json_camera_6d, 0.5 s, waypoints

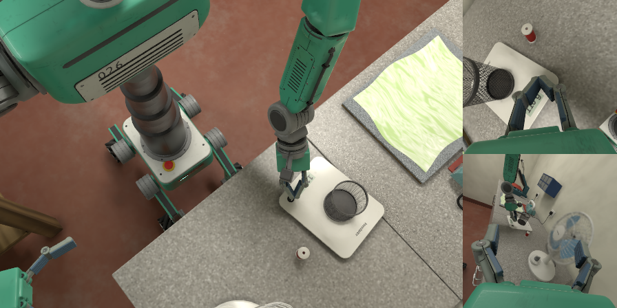R -255 205 691, 96 -23 15, 27 75 -61, 116. L 149 93 992, 12 82 57, -99 7 10, 0. Camera 1917, 0 -30 -95
{"right": {"position": [-0.255, 0.205, 0.691], "rotation": [-0.033, -0.623, -0.782, 0.273, 0.747, -0.606], "gripper": 0.116}, "left": {"position": [0.149, 0.093, 0.992], "rotation": [-0.046, 0.575, -0.817, -0.992, 0.069, 0.105], "gripper": 0.000}}

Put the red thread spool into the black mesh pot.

{"right": {"position": [-0.255, 0.205, 0.691], "rotation": [-0.032, -0.624, -0.781, 0.274, 0.746, -0.607], "gripper": 0.116}, "left": {"position": [0.164, 0.139, 0.914], "rotation": [0.052, 0.580, -0.813, -0.994, 0.110, 0.015], "gripper": 0.064}}
